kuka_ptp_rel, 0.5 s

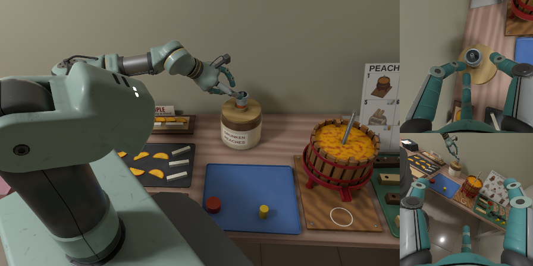R joints 6 63 45 125 -84 97 -132, 341 -317 1214, 47 82 -33, 84 -52 -11, 142, tips 0 -82 147, 71 41 147, -71 41 147. L joints 63 75 -64 107 -127 56 -78, 578 403 1011, 70 -18 -69, -19 -98 6, 41, tips 0 57 147, 13 -2 145, -13 -7 147. Torso joints 384. Base. Camera 38 -217 1606, 39 60 -70, 79 -60 -7

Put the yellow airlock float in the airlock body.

R: PTP_REL {A1 0.01, A2 0.01, A3 -0.06, A4 -0.04, A5 0.00, A6 -0.02, A7 -0.03}
L: PTP_REL {A1 3.02, A2 -6.07, A3 -3.74, A4 7.85, A5 -10.52, A6 16.98, A7 6.77}
L: GRIP(43.1)
L: SET_thumb({thumb_x 0.0, thumb_y -23.4, thumb_z -0.4})
L: SET_index({index_x 10.5, index_y -10.7, index_z 1.2})
L: SET_middle({middle_x -9.9, middle_y -6.5, middle_z 0.2})
